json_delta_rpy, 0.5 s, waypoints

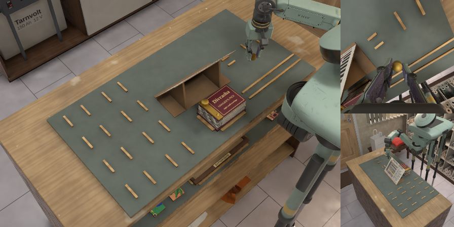R 534 -194 110, 1 -1 -100, -67 -74 0, 24. Base. Camera 9 820 1198, 41 -44 -80, -73 -68 -1

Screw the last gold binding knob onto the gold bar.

{"arm": {"position": {"x": -62.2, "y": 110.6, "z": 10.8}, "rotation": {"roll": 0.2, "pitch": 0.5, "yaw": 39.3}, "grip": 0.10}, "base": {"forward": 0.0, "left": 0.2, "turn_left": 0.0}}
